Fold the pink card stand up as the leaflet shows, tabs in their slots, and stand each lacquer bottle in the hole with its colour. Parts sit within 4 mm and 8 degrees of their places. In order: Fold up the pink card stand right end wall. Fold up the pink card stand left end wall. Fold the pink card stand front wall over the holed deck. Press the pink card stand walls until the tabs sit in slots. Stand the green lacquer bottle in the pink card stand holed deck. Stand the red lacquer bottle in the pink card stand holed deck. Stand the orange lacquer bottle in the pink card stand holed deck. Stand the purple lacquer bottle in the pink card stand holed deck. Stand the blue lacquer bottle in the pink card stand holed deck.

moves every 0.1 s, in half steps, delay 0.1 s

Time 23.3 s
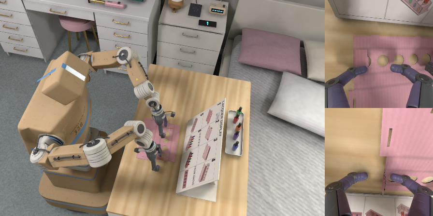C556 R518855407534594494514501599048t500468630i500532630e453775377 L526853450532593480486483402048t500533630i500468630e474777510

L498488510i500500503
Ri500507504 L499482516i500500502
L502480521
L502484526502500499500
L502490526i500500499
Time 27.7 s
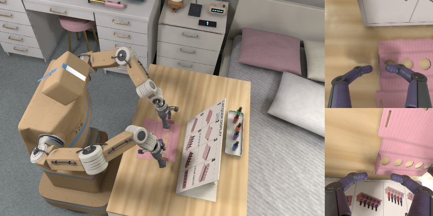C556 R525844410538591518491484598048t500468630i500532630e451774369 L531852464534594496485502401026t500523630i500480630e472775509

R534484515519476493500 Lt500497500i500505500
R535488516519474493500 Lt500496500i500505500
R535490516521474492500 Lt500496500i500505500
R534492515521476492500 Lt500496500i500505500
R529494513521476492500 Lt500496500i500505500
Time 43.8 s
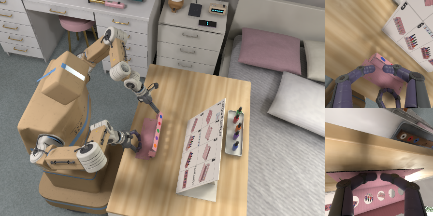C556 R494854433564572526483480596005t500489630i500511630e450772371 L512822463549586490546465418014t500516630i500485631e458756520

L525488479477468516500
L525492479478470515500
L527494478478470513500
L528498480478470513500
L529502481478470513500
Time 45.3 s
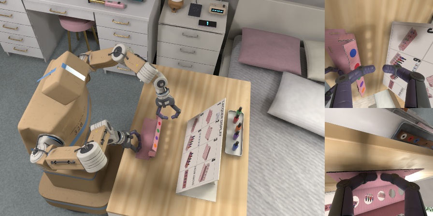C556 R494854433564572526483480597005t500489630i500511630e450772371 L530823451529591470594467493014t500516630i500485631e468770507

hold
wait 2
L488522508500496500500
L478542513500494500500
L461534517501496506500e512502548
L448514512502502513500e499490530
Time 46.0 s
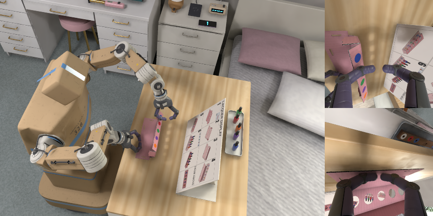C556 R494854433564572526483480597005t500489630i500511630e450772371 L527829452530591471594467495014t500516630i500485631e471771512

L440510509503504519500e495490518
L440516509502506521500e497492512
L444526509503506521500e501500511
L448530508503506521500
Rt500493505 L453530508503506521500
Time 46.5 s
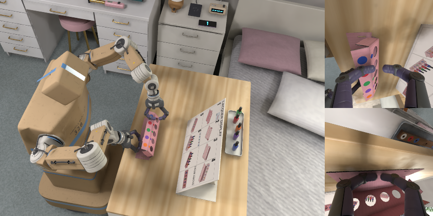C556 R494854433564572526483480597005t500489630i500511630e450772371 L512834455514595473598483491014t500516630i500485631e470769519

L457526508502504517500
L470516503501504511500
hold
hold
hold
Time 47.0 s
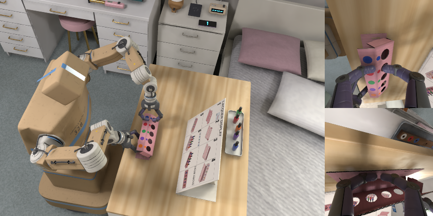C556 R494854433564572526483480597005t500489630i500511630e450772371 L505839456504596473599493487013t500516630i500486630e472771521

Li500498501
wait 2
L499500498
Li500498502
hold
L498500501
hold
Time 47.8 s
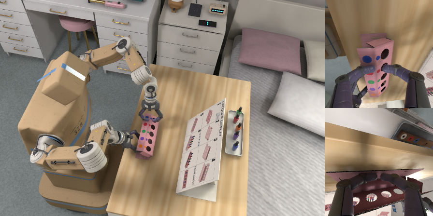C556 R494854433564572526483480597005t500489630i500511630e450772371 L505839456504596473599493487015t500516630i500484631e472772520

R496510500
R495504503501496502500
R493496504501492502500
R494488501t500494504
R488484495500496504500
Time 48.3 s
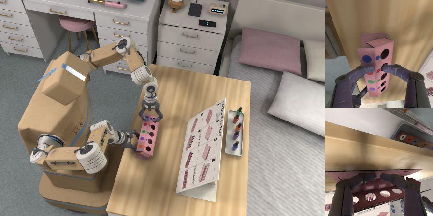C556 R493854434563573528481480596007t500487631i500511630e449772370 L506839456503596473599493487015t500516630i500484631e472772520

R467482483497490512500t500499500 Li500500501
R446482466494482521500t500505497e463488433 Li500500501
R435476449494478525500t500506496e447488415 Li500501500
R436474442493478526500
R450474449491478527500
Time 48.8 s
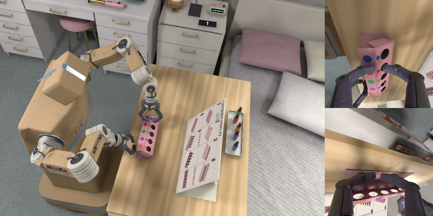C556 R484850427550581532473480594007t500487631i500511630e442768357 L505839456504596473599493487014t500516630i500485631e472771521

R465480461493480526500 Li500499500
R484488481496488515500
R494494496 Li500498500
R498496501499498503500
hold
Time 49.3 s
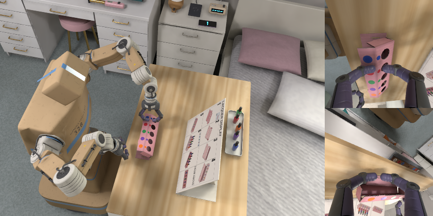C556 R476847419533588533464479591006t500488630i500511630e434769346 L506839456504596473599493487014t500516630i500485630e472771521

hold
R501490493497490499500t500491500i500509500 L487506502499498498500
R504480485495480498500t500480500i500521500 L478512504i500499501
R507472479492474497500t500478507i500531516 L476516505500498496500
R509468478492474497500t500477514i500525515 L478516504500498496500i500498502
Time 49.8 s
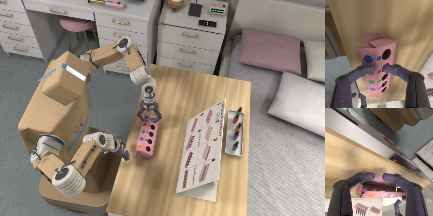C556 R476845417530589534457481588023t500479630i500519630e432769345 L504840456505596473599492488014t500516630i500485630e473772523

R512466479492472497500t500483514 L479516503498498492500
R515468480493472499500i500507504 L482516504498498487500
R521468483493474499500i500504502 L487514504497496486500
R525468488492474497500 L488512503498496487500
R527472496492474497500t500498500 L490510503497498490500t500500501i500500501
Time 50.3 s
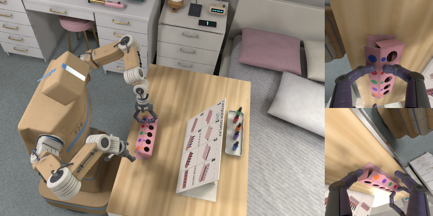C556 R480837411523591535437487576075t500454646i500546647e429768343 L499845456514595473598483491015t500516629i500484631e474774528

R531476500490474498500 L490508503498498492500i500501499
R534480510490474498500t500499500e522480545 L492508502498498492500
R535486516492474497500e524482549 L495506503499498494500
R535492521494474496500 L495506503499500494500
R534498524492474497500 L495506503
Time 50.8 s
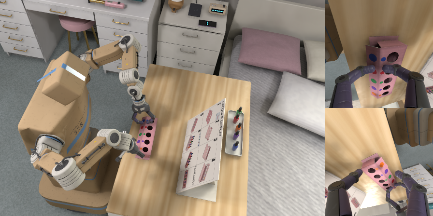C556 R489832412517593533420493560078t500453646i500547647e433764352 L498847457522593472597475493014t500515630i500484631e474774529

R529504528492474497500 L495506503499500498500t500501501
R527508532492474497500
R524512531494474496500
R521514530494474496500
R517518530492474497500 Lt500501502
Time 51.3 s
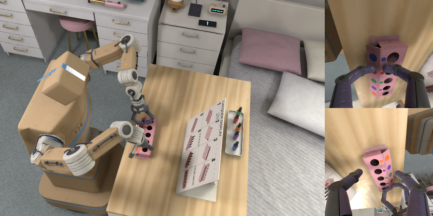C556 R497833419511595530408498539078t500453646i500547647e441763365 L497848457524593471596473493015t500516629i500484630e474775530

R514520529492474497500
R510518524492474497500
R506514517494476496500 L498502501
R501506511496486497500
hold
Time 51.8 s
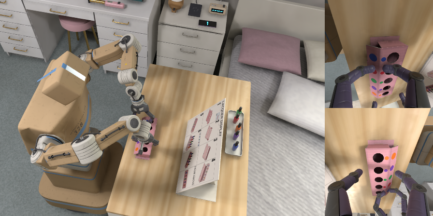C556 R500839425506596526401501517078t500453646i500547647e446764376 L497848457524593471596473493015t500516630i500484630e474775529

R497498499 Lt500501502
R499498498500500500500
hold
hold
hold
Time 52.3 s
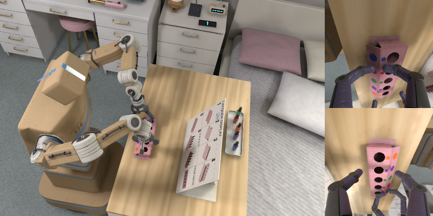C556 R500839425505597525401502515078t500453646i500547647e446764377 L497848457524593471596473493015t500516630i500484631e474775530

hold
hold
R497498499
Lt500501503
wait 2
R497512499501498506500 L498500501
R499528498503494514500 L498496501
R501534497503494519500 L502494499500498500500
R502532499503494519500 L504490498t500502501
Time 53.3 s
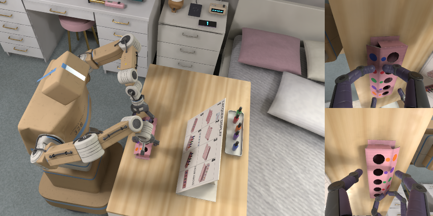C556 R500842425500597526401497513078t500453646i500547647e448767378 L497847457524593471596473493014t500516631i500484630e474775530

R500526500503496516500
R498522501502496513500 L497494499t500500499
R497518499 Lt500499498
R497512499
R497506499500500500500
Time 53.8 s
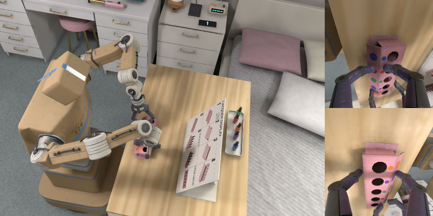C556 R501849425487595527402484509078t500453646i500547647e453773384 L498846457524593471596473494015t500517631i500484630e474774529

hold
hold
Rt500505497i500499500
R500500500t500510492i500499500
Rt500511487i500499500
Rt500510490i500497500
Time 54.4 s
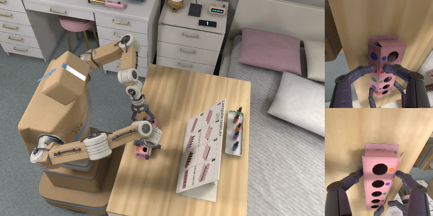C556 R501850425486595528402483509074t500458643i500549646e453773384 L498846457524593471596473494015t500516630i500484630e474774529

Rt500506502i500489500
R496496500t500499510i500485500
Rt500499507i500482499
Rt500505501
Rt500511496i500487499
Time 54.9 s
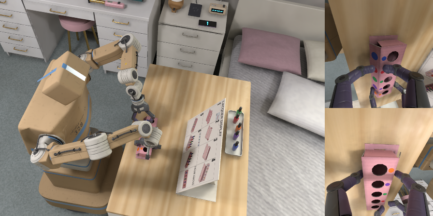C556 R501850425486595527402483509066t500460643i500543647e453773384 L498846457524593471596473494015t500516630i500484630e474774529

Rt500512495i500488499
Ri500487499
Rt500507497i500487498
hold
hold
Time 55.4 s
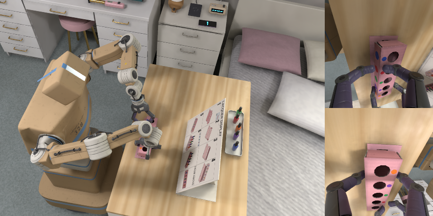C556 R501850425486595527402483509058t500465640i500540647e453773384 L498846457524593471596473494014t500516629i500484630e474774529

hold
R497500499499502494500 L497502499
R495500498497504486500 L497506499
R495500498497506481500 L498506501
R496498500497504481500 L498504501t500501501
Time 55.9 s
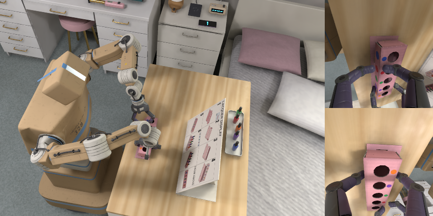C556 R501850425491596527401488511057t500465640i500538646e452772381 L498847457524593471596473494014t500516629i500484630e474774529

R496498500498502487500 Lt500501502
L498502501
R498496501
hold
Lt500502503
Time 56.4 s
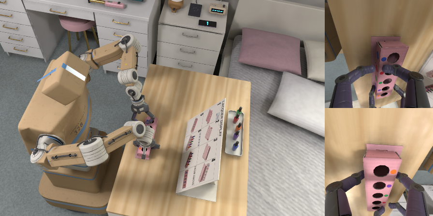C556 R501851425500597526401497512057t500465640i500538646e451771377 L498847457524593471596473494013t500515629i500484630e474775529

Rt500504499i500493499
R497496499501502497500t500501500i500498500 L498502501t500503503
R497496499500502496500t500499503i500502501
Rt500497504i500504501 L498504501
Rt500492504i500507501 L498504501
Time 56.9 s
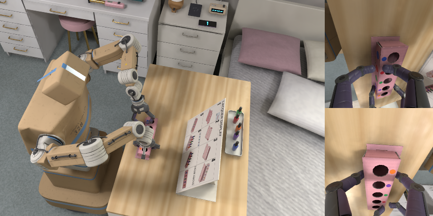C556 R501850425501597526401498513060t500463641i500539646e450771376 L498848457524593471596473494014t500515630i500484630e474775529

Rt500486503i500510500
R498498501i500509500
Rt500493501 L498504501
Rt500497501i500504500
Rt500498500 Lt500503503
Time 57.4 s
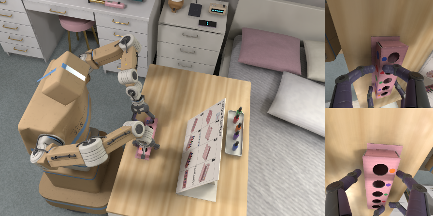C556 R501850425502597526401498513086t500448646i500551647e450771376 L498848457524593471596473494014t500516630i500484630e474775529

Rt500499500
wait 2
R498486501 L498494501
R498470501 L498482501
R497446499 L498462501
R496430500 L497446499t500499499
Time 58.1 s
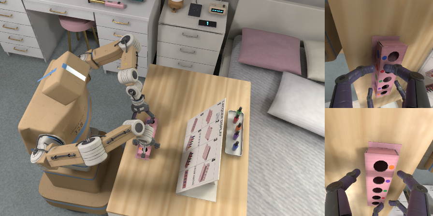C556 R501847425502597526401498513089t500447646i500552647e450769376 L498846457524593472596473494017t500518633i500484630e474774529

R496422500 L497442499t500498498
R498428501 L497448499t500498498
R498454501 L498468501
Lt500499499
hold
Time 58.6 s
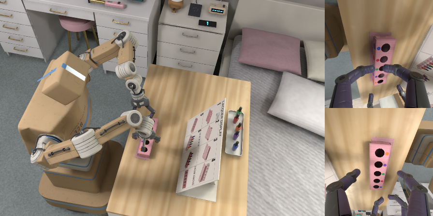C556 R501831425502597526401499513089t500447646i500552647e445762381 L498835457524593471596473494015t500516631i500484630e470768529

L497498499
hold
hold
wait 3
Lt500507507i500494507
Lt500523515i500476516
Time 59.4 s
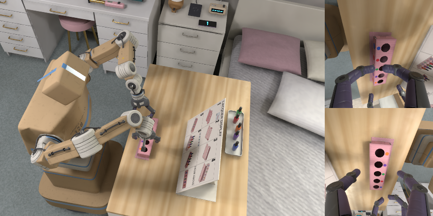C556 R501832425502597526401498513089t500447646i500552647e445762381 L498835457524593471596473494015t500516630i500484631e470768529

Lt500542517i500461517
Lt500545509i500454509
Lt500533501
Lt500518497i500479497
Lt500508498
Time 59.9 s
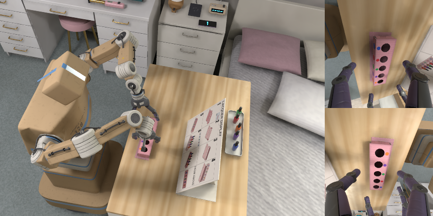C556 R501832425502597526401498513089t500447646i500552647e445762381 L498835457524593471596473494120t500569647i500433648e470768529

hold
hold
R492480493 L502482513508512494500t500494500i500506500e484480499
R483464484 L504470527516524488500t500487500i500512500e468460502
R473458471 L508466543519530484500t500488500i500512500e467462514
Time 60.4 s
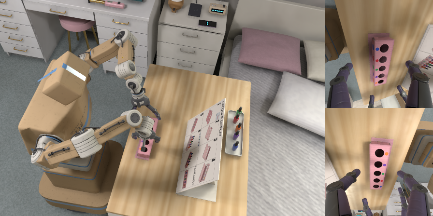C556 R500829424502597526401498513089t500447646i500552647e444762381 L499833458525593473595471488124t500571646i500430647e469767529

R465464461 L513474554519530484500t500491500i500511500e477476525
R463470456 L516480561519530484500t500494500i500511500e483486533
R460474450 L516484565519532484500t500495500i500511500e484488535
R458478450 L516486565519532484500t500495500i500511500
R457480452 L515488564519530484500t500493500i500511500
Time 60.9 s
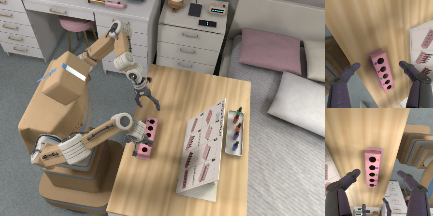C556 R492821413502597526401499513089t500447646i500552647e436756371 L503828473532593481582463457091t500556646i500449647e462760537

R456482450e476500456 L516490565519530484500t500492500i500511500
R458484450e478504455 L516490565519530484500t500492500i500512500
R458486450 L516492565520530486500t500492500i500512500
R458486450 L516490565521530483500t500492500i500512500
R456486450 L514492565521530483500t500492500i500505500
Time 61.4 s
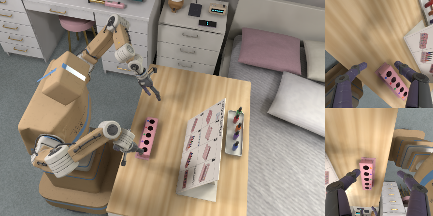C556 R481818400503596526401499513089t500447646i500552647e427755358 L508826490540591486561462431062t500544646i500466647e458759548

R458488451 L516494565519530484500t500489500i500505500
R465490459 L516494565519530484500t500488500i500504500
R475492472 L515494564519530484500t500499499i500504499
R484494486 L516494565519532484500t500493498i500514496
L515496568519532484500t500496499i500504499
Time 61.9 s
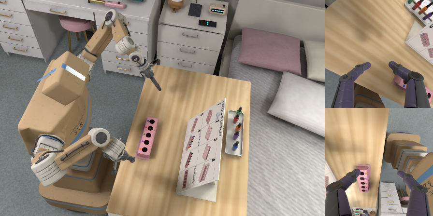C556 R473815390502597526401499513089t500447646i500552647e418755350 L513824507549586488534469411043t500533646i500474646e453762560

L515496566519530484500t500489498i500510497
L516496565521530483500t500499501i500493502
L516496565521530483500i500493502
L516496565519530484500
L515496566519530484500
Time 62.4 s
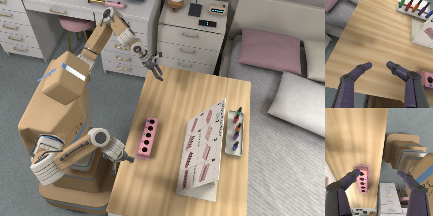C556 R472815390502597526401498513089t500447646i500552647e417754350 L518824524558581488504482402035t500527646i500475646e447770575

L515496564519532484500
L513496554520532481500
L509496538519528484500
L503498519513518489500
hold
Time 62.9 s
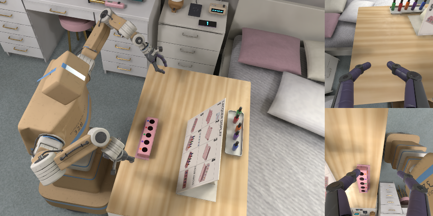C556 R472815390502597526401498513089t500447646i500552647e417754350 L522824537565574483476499403037t500527646i500473647e441781586

L497496499
hold
hold
B499502497
B497505491
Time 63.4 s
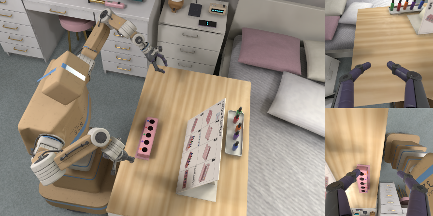C556 R472815390502597526401498513089t500447646i500552647e417754350 L522824538565574483475500403037t500527646i500473647e440782587

B494508484
B491511477
B489515470
B486519462
B484522457
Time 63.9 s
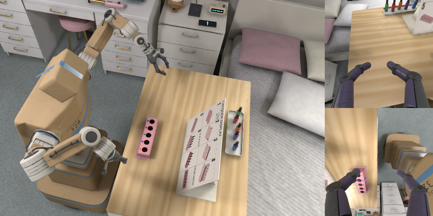C556 R463815390504597526402498521089t500447646i500552647e407754354 L524823533564574478468500405037t500527646i500473647e446782588

B483525451
B481528445
B479530440
B477533433
B475536428
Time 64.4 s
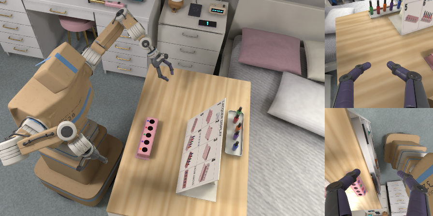C556 R442815392509597524408498539089t500447646i500552647e382754367 L529824521558574466450500413037t500527646i500473647e462782591

R498498501 L498498501 B474538426
B473540422
B472542418
B471544415
B471545414
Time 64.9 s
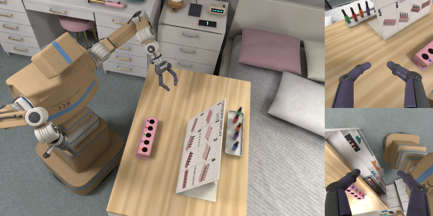C556 R412815403515597521423498563089t500447646i500552647e348754394 L532824503547574452428500431037t500527646i500473647e486782588

B470545413
B470545412
B470546411
B470547410
B470546411
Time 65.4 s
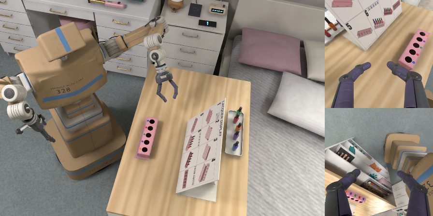C556 R384815425521597515446498584089t500447646i500552647e321754436 L529824482529574440410500456037t500527646i500473647e512782578

B471545413
B471544415
B472542418
B472541419
B474539424
